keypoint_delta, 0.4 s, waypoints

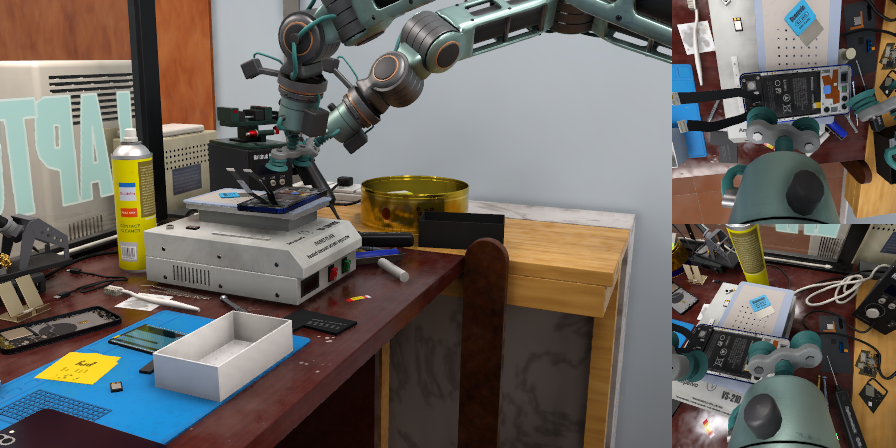R -53 157 1166, -77 62 13, 4 -17 99, 40. L -70 157 1052, -19 96 22, 67 -4 74, 40. Camera 1090, 0 23 97, 100 0 0

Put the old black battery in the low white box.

R496506498497498504499498504 L499516528492497506498499501
